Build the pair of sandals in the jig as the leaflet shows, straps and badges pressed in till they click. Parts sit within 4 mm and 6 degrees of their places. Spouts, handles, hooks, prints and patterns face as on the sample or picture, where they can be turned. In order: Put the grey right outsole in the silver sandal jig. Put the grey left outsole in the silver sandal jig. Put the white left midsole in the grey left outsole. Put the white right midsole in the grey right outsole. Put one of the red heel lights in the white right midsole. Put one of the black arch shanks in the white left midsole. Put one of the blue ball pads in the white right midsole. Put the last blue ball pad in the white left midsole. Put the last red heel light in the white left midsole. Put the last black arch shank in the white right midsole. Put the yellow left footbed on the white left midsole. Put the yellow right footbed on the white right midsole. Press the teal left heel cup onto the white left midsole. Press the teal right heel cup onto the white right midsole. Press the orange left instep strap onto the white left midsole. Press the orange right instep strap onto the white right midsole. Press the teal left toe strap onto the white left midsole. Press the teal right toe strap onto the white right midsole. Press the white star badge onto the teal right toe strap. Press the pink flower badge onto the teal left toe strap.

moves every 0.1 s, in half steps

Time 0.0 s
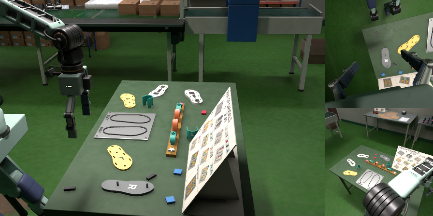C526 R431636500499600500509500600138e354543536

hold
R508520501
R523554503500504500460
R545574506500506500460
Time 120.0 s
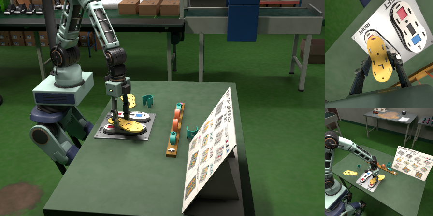C526 R450681601500600500552500585057e411548649

R504504604500462502500
R504506604502462500500
R503512598502464500500
R502514589502468500500
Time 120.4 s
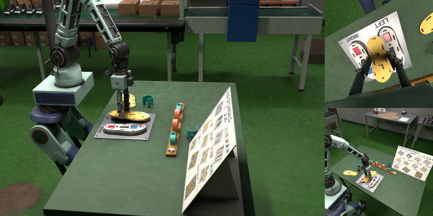C526 R451683623500600499526501597057e406545657

R501512568502476500500
R502508544502484500500
R501504520
R501502506
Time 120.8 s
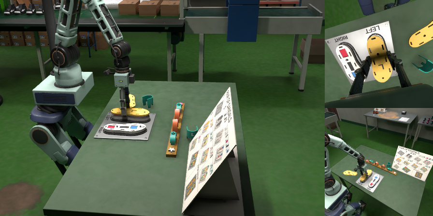C526 R451685634500600500513500599057e406544660

hold
hold
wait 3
R500502500
R500504498
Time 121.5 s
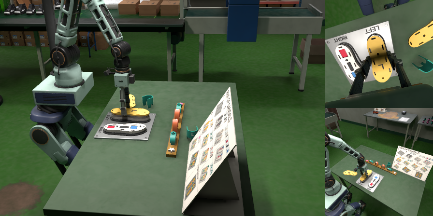C526 R451685634500600500513500599057e406544660

R500506498
R500508500
R500512500
R500514500
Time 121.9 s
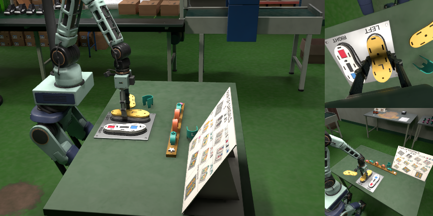C526 R451687634500600500513500599057e408545659

R500508500
hold
hold
R500502500500500500511
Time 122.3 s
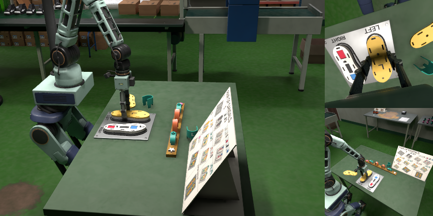C526 R451688634500600500513500599057e408545659

hold
hold
hold
hold
hold
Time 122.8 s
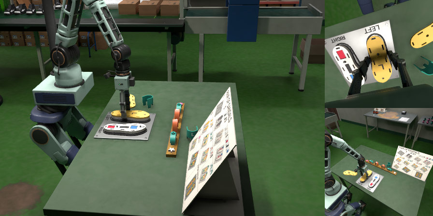C526 R451688634500600501513500599068e409545659

R500494500
R500488500
R501480506500498500500
R500474516500494500506
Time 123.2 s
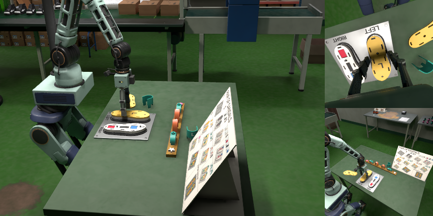C526 R451685635500600500512500599068e406544660

R500478542500484500500
R499484571500476500500
R500492591500470500500
R499500603500464500500
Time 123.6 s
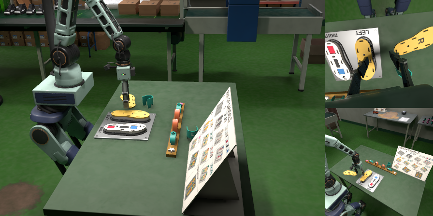C526 R451682651500600500492500600074e400542666

R498510607500462502500
R500520607500462502500
R499530601502462500500
R498538591502464500500
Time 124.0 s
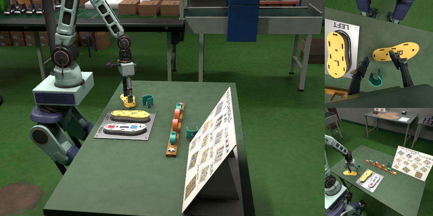C526 R451687673499600499464501593074e403542671

R499532569502464500500
R502522544502460500500
R501510522502450500500
R499504506502440500500
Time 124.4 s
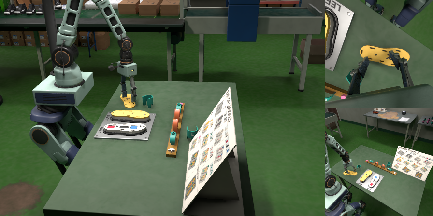C526 R451691682500600499434500575074e409544673

R500500500502430500500
R500500498502420502500
R502500500500416502500
R500500500500418500500
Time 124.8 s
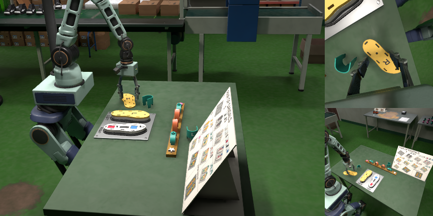C526 R451691682499600500403499524074e410545670

R500500500500426500500
R500500498500442500500
R500500498500460500500
R500500500500476500500
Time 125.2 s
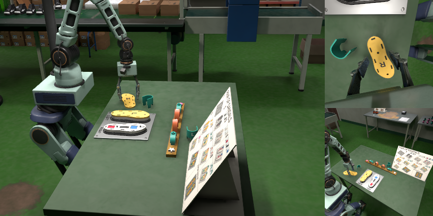C526 R451691682499600500401499485074e410545667

R500500500500488500500
hold
hold
hold
hold
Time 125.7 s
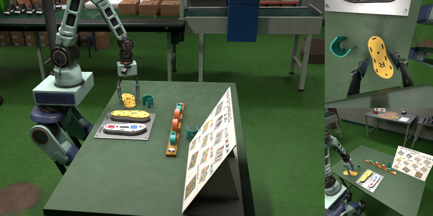C526 R451691682499600500402499482074e410545667

R500508500
R498514502
R498516502
R500516500
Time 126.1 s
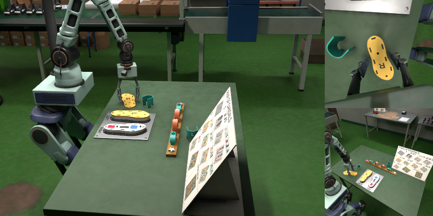C526 R451694682499600500402499482074e413546667

R500512500
R500506500
hold
hold
R500500500500500500472
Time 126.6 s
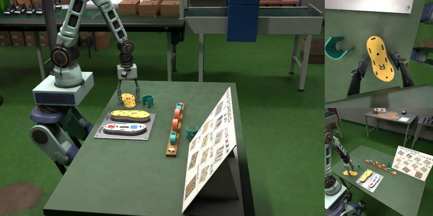C526 R451695682499600500402499482074e414547667

hold
hold
hold
hold
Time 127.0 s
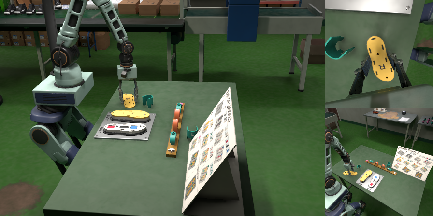C526 R451695682499600500402499482057e414547667

hold
hold
hold
R500488500
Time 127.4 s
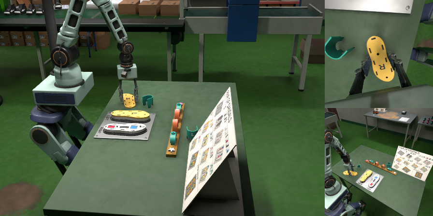C526 R451695682499600500402499482056e414547667

R499474496500502500500
R499456476500508500500
R498442454500516500500
R496448426500526500500
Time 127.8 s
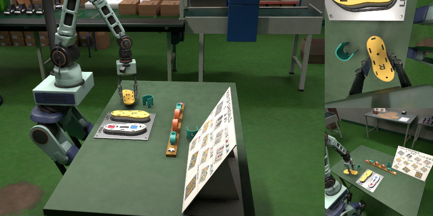C526 R451686677500600500401500488056e403543667

R496466406500534500500
R496484396500536500500
R494494394498538500500
R494500392498538500500
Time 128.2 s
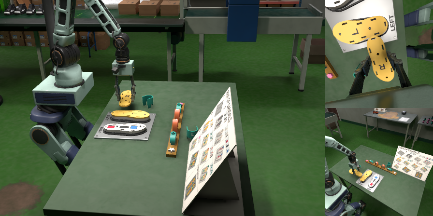C526 R450681655500600501401500515056e397541664

R496500392498538500500
R496500392498538502500
R494502392498538502500
R494504392498538500500
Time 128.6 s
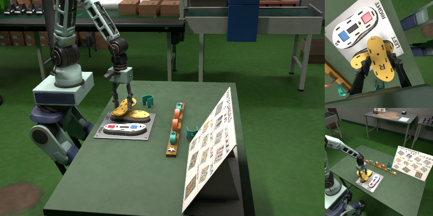C526 R448681632499600502410499543056e399543656

R496506396498538500500
R497510398496538501500
R495514404498536500500
R497512430498538500500
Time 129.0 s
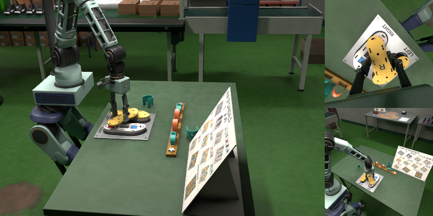C526 R447683609499600501426499567056e404547646

R498508456498540500500
R499504480498546500500
R499502496498556500500
R500500500498568500500
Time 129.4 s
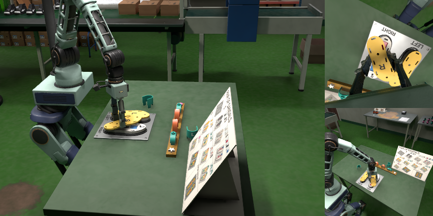C526 R447685603499600501455499589056e407548644

R502500502500572500500
R502500502500566500500
R500500500500554500500
R500500500500538500500
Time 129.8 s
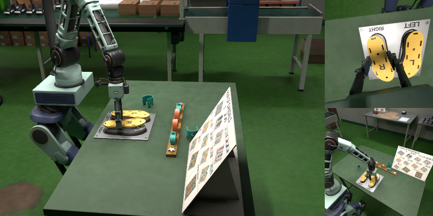C526 R447685603499600500502500600056e409548646

R500500500500524500500
hold
hold
R500500500500500500500
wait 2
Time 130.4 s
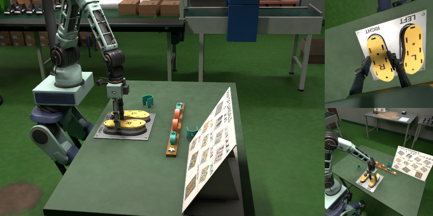C526 R447685603499600500513500599056e409548647

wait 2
R498502500
R498504500
R500506500
R500508500
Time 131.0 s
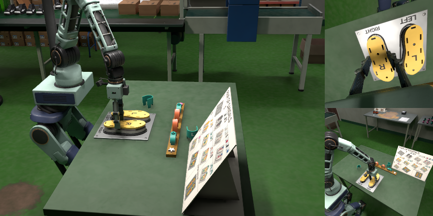C526 R447686603499600500513500599056e410549646

R500512500
R500516500
hold
hold
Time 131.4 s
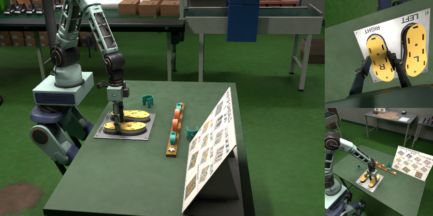C526 R447688603499600500513500599056e411549645

hold
R500500500500500500510
hold
hold
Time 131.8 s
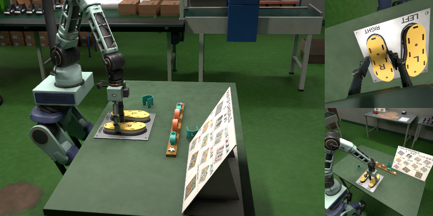C526 R447688603499600500513500599067e411549645

hold
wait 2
R500488500
R502474500500498500494
R512452498500492500500
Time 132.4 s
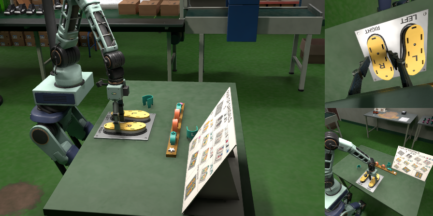C526 R447685603499600500513500599065e409548646

R526440497500484500500
R541444491500476500500
R551462489500468500500
R557482488500464500500
